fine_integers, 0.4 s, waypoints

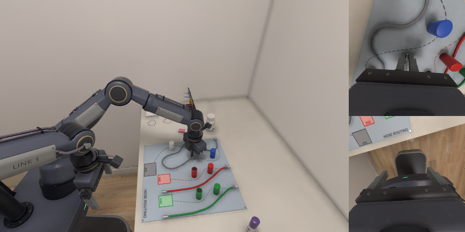R 307 39 182, 0 0 -100, 0 -100 0, 110. L 614 309 14, 0 0 -100, 61 -79 0, 10. Camera 576 -258 713, -7 78 -62, 100 5 -4
30663,3940,18197,31400,1,-34,11000,61383,30876,1376,29732,10101,43,994

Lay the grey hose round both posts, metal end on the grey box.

30662,3941,18197,31408,0,-18,11000,61447,30900,3300,29881,9716,76,0
